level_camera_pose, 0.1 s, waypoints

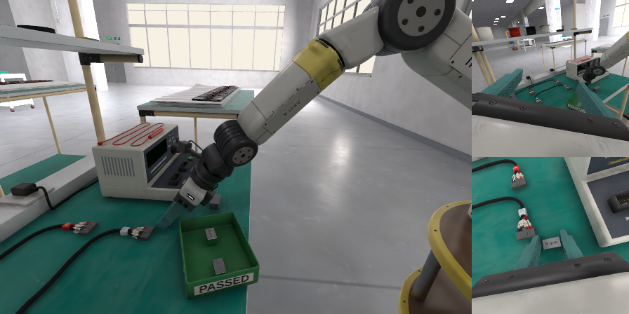R -160 348 459, -62 78 8, 12 0 99, 41. L 125 38 42, -81 7 58, 57 34 75, 110. Camera 365, 1 37 93, 100 -3 0
R460587365438578508512500599041 L531510260419507558557534575110

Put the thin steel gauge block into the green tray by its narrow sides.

R460585365438578507511500599000 L531510261419507558557534575110
